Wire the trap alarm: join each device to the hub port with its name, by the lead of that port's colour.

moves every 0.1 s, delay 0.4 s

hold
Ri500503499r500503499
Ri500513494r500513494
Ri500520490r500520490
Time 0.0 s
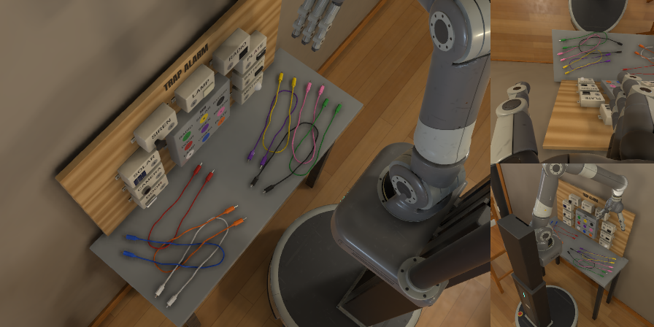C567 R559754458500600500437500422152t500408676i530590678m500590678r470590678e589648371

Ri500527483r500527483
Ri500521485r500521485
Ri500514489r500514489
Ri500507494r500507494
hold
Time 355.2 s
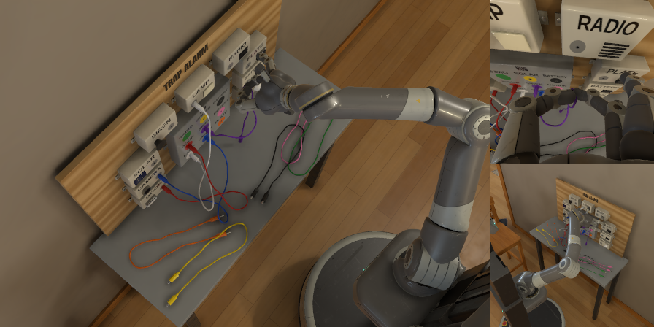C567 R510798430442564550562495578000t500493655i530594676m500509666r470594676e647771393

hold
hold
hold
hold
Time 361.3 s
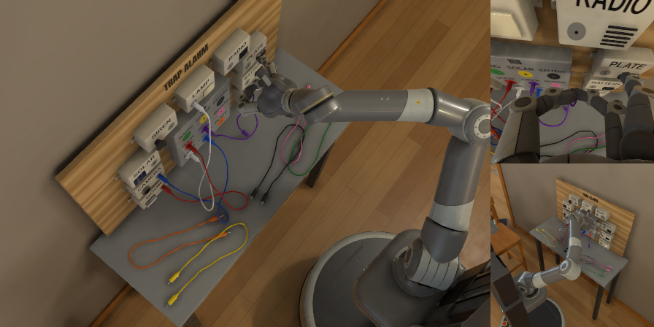C567 R511803431442564550562495578000t500493655i530594676m500509666r470594676e648774395

R507506494
R512505486499500499500
R517504479499500498500e514496493
R520507474498500497500
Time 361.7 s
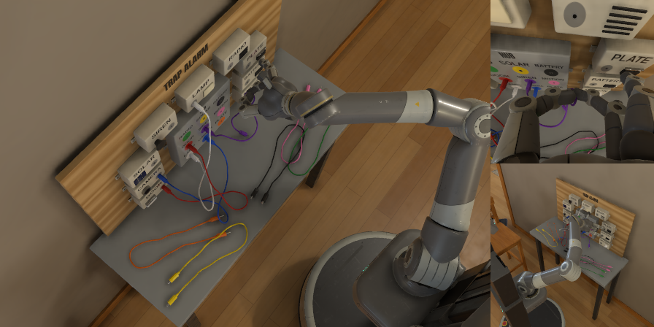C567 R512808431443564551563495577000t500493655i530594676m500509666r470594676e649774395

R522509471497500497500
R522510469497500497500
R521511468497500496500e515493488
R520513468497500496500e512494489
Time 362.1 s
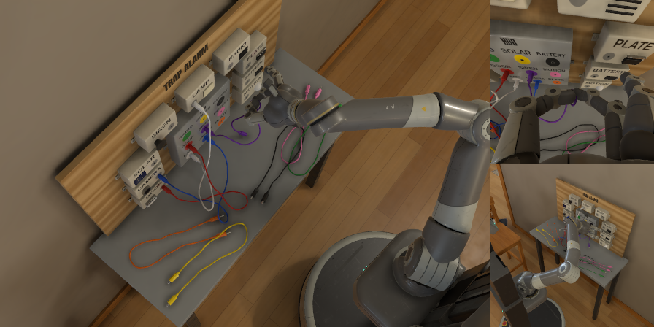C567 R517810426444565550563495578000t500493655i530594676m500509666r470594676e654773393

R518515468497500496500e510494489
R516517468497500496500e507493490
R513521470496500496500e503493492
R511525472496501495500e499494494
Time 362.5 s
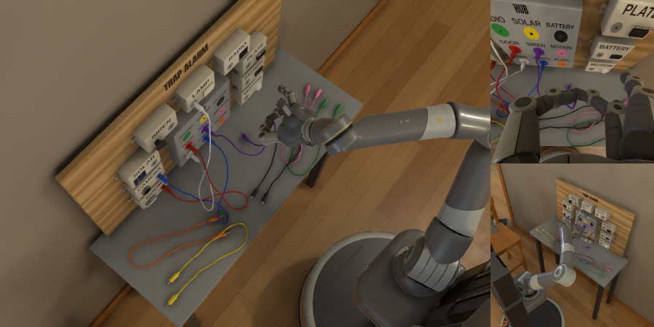C567 R527815412446569548563495578000t500493655i530594676m500509666r470594676e662770388

R508529474496500495500e495494496
R505531477497500496500e492494497
R503533480497500496500
R501535481496500496500
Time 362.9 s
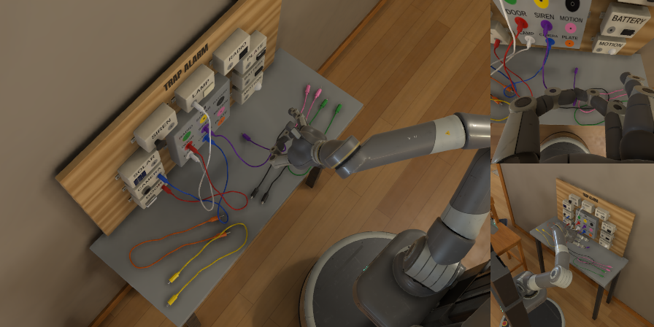C567 R534822399450574545563495578000t500493655i530594676m500509666r470594676e666767384

R499535483496500496500
R498536485497500497500
R497534487498500497500e477496504
R497531489498500497500
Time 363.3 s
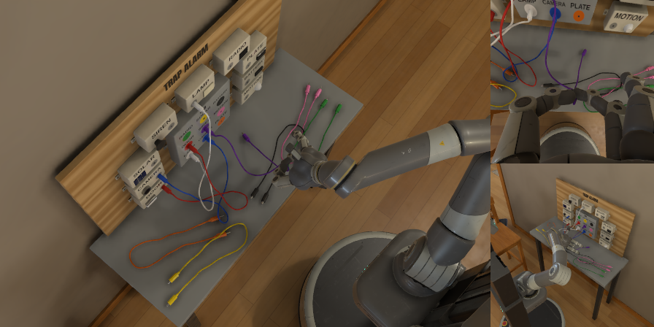C567 R537836388455579542563494578000t500493655i530594676m500509666r470594676e662765382

R496524492498500498500
R497517495
R499509498499500499500
R500503499
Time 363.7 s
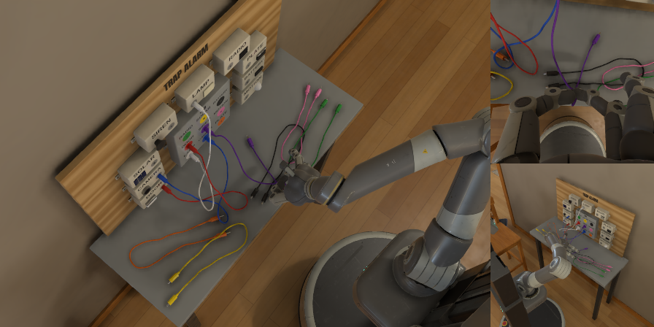C567 R536852381460583539563495577000t500493655i530594676m500509666r470594676e653762382

hold
hold
hold
R500502500t500504499i500503499m500483486r500503499
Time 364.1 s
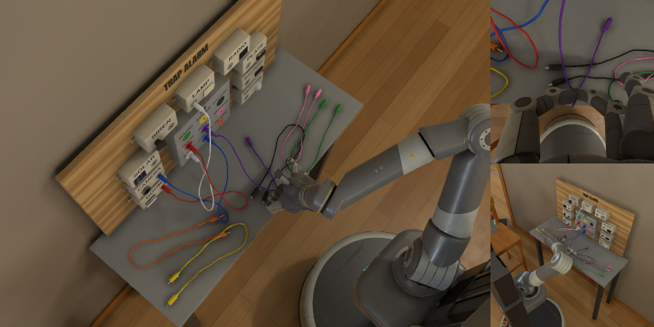C567 R535860379462585537563495577000t500493655i530594676m500509666r470594676e647761383

R500504500t500494501i500514493m500496491r500513493
R500504500t500483503i500521487m500511494r500524485
R500504500t500479503i500523484m500516495r500521487
R500504500t500482503i500518487m500516499r500514490
R500504500t500491501i500511492m500509500r500508494
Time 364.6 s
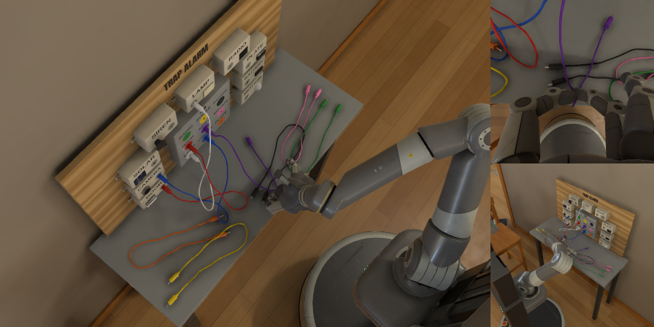C567 R535861379462585537563495577000t500493655i530596676m500510666r470596675e646761383

R502502503r500506495
R504498506
R506493507
R507489506
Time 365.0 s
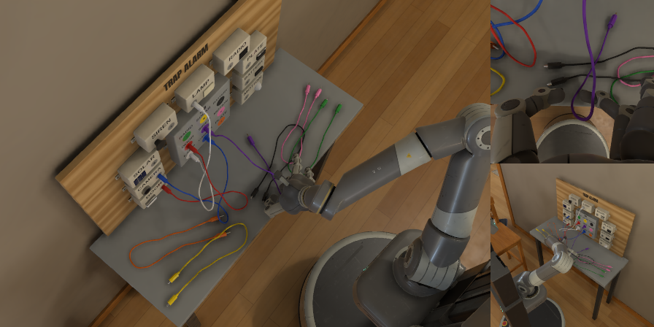C567 R535863379462585537563494577027t500474658i530623659m500524660r470619661e645761383

R506486505e517504501
R505484503
R504483501
R504483499500500500500
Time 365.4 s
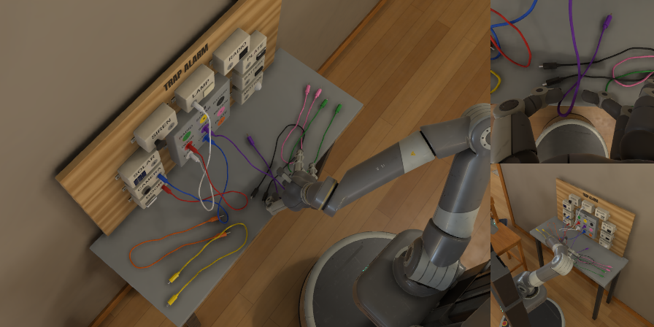C567 R537861381462585537563495578031t500472658i530625657m500526660r470624657e648762384

R503484499
R502486498
R501489498
R501492499
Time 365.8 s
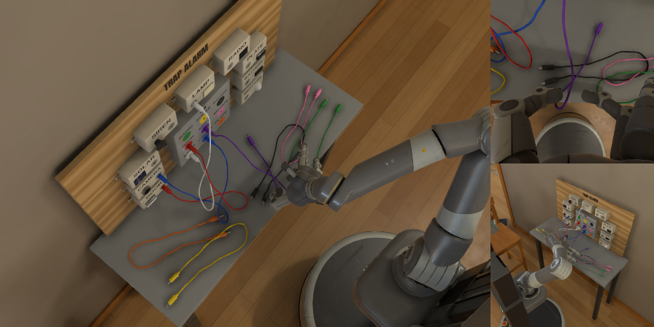C567 R539854382462585537563495577031t500472658i530625657m500526660r470624657e655763383

R500496499
hold
hold
hold
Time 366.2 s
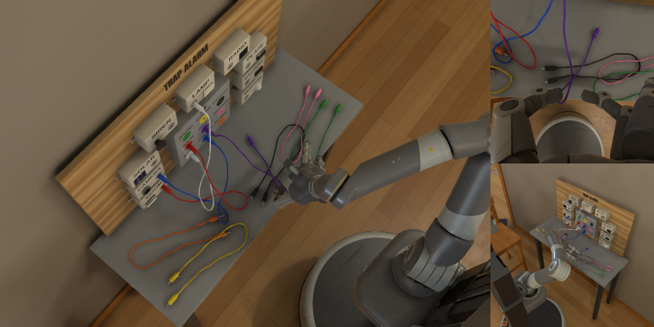C567 R540848382462585537563495578031t500472658i530625657m500526660r470624657e658762381

R495491492501499501500t500506500m500496500
R490480482502497503500m500495500
R483472472503494504500
R478470465504491505500t500500499m500499500
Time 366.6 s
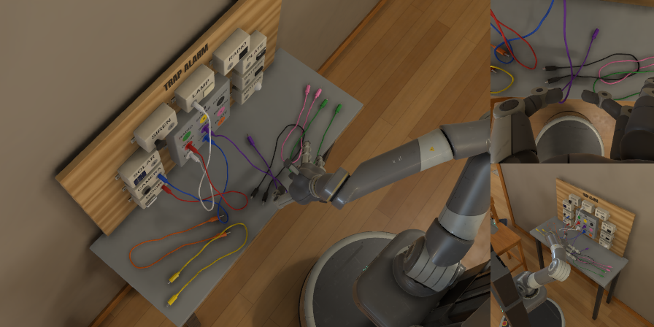C567 R540848381462585537563495578031t500472658i530625657m500526660r470624657e658762381

R472474458504488505500t500502499i500498502m500495498r500497503e482494498
R469479455504485505500t500498500i500499500m500499500r500501500
R466483455504482506500t500502499i500498502m500494498r500497503
R466486454504480506500t500501500i500501498m500500501r500501499
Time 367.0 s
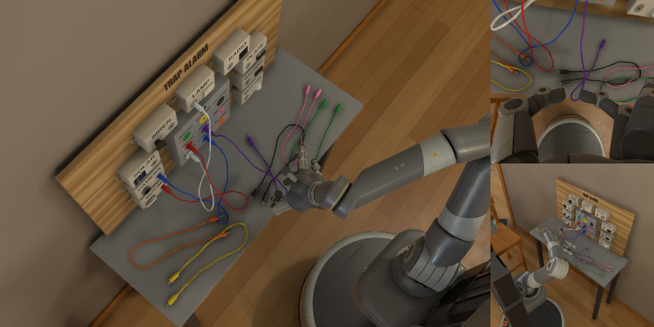C567 R535838372455581537558495581021t500477658i530625657m500521660r470624657e657760379

R465490455503478506500t500502499i500502498m500497499r500499500
R464495456503476506500t500501501i500504496m500502502r500503497
R462500458502475507500t500500501i500503497m500502501r500505496
R460504460501475507500r500505496e461522525
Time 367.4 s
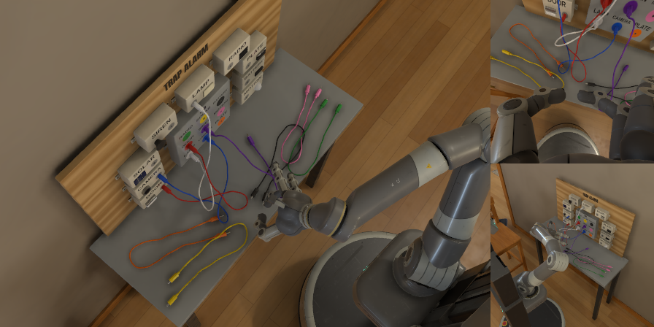C567 R521829352441575530538493592017t500477657i530621660m500518659r470622659e647757378

R458509463500475507500e457530529
R456513467500475507500i500503497e454538531
R456516473499473507500i500503497e455548533
R458519479498472507500i500503497e460554531
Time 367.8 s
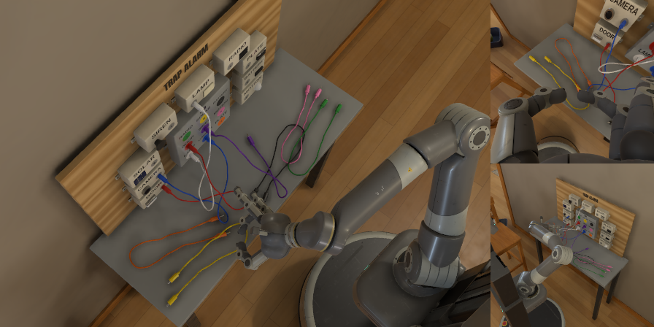C567 R504827332428569510504490599017t500478658i530620661m500519660r470623658e634760382

R467524491498475506500i500503497e471559531
R477529503498479505500i500503497e480565530
R481530510498481504500i500504496r500502498e486569528
R481536512498483504500e486573522
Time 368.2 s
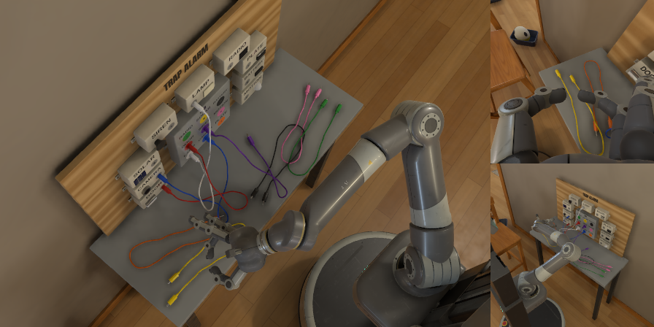C567 R485833317424562480466488593018t500478658i530618663m500519660r470623658e613775394

R481542514499485503500i500506495e485575515
R484539513499489502500e490556508
R488530509499492502500e494537503
R494517505500496501500i500505496e497520501
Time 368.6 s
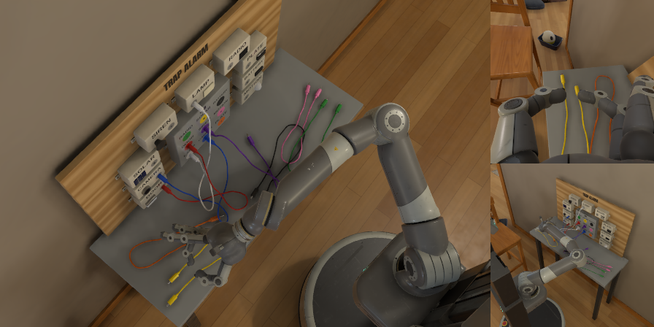C567 R474844317430557456439487578018t500478658i530615665m500520660r470623658e603801406

R498506503i500505496
Ri500505496
Ri500504496
R500500500
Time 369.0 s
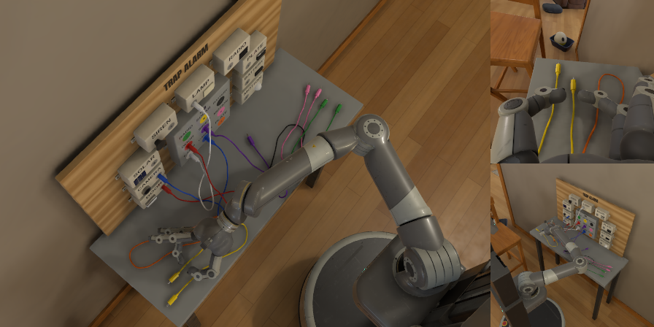C567 R468860322437554444428486568018t500478658i530618663m500520660r470623659e597826410

hold
hold
R495504498
R489509495
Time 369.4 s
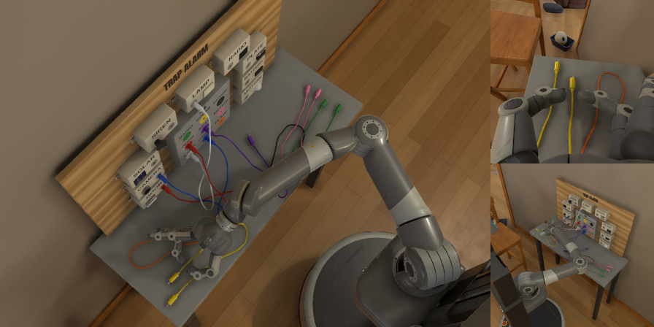C567 R468860322437554444428486568018t500478658i530623659m500520660r470623659e597828410

R486513491500499500500
R487514490
R490512491
R493509493
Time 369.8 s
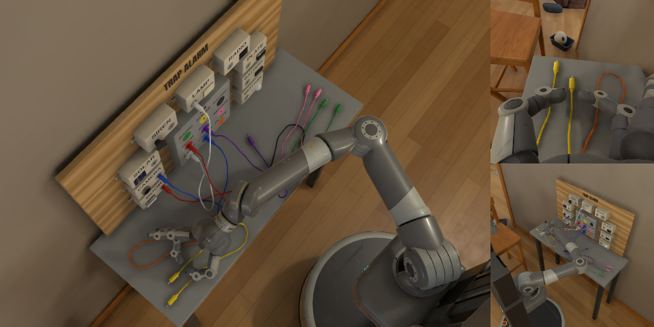C567 R466861321437554444428486568018t500478658i530624657m500520660r470623659e596828410

R497505496r500503497
hold
Rr500502498
Rr500503497
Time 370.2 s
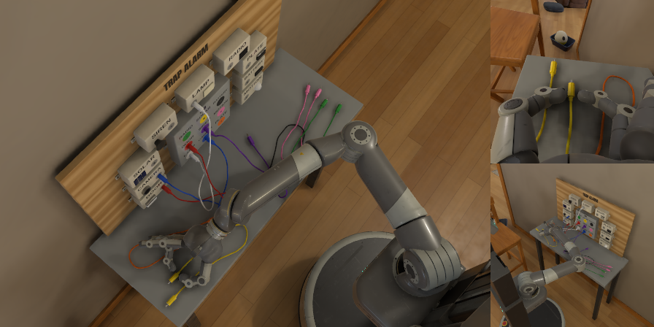C567 R461867317437554444427486567018t500478658i530624657m500520660r470623658e590831407

hold
hold
Rr500503497
Rt500504500m500496500r500501499
Rt500505500m500495500r500500499
